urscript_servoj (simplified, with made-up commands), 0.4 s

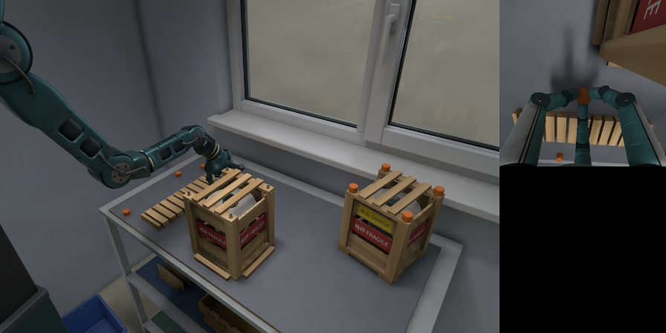R joints 17 19 74 -19 -56 -153, 520 -171 93, -2 -4 -100, -78 63 -1, 19, tips 0 -17 152, 17 10 152, -15 9 152. Torso joints 823. Base. Camera -281 -651 775, 77 36 -53, 40 -92 -4
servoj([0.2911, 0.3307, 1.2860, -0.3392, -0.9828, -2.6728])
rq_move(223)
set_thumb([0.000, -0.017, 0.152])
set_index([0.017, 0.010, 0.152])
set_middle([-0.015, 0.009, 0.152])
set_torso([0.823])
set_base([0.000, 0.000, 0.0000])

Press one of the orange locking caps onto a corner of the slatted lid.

servoj([0.2592, 0.3428, 1.6467, -0.4072, -1.3696, -2.6331])
rq_move(249)
set_thumb([0.000, -0.008, 0.148])
set_index([0.005, 0.003, 0.147])
set_middle([-0.003, 0.002, 0.146])
set_base([0.000, 0.000, 0.0002])
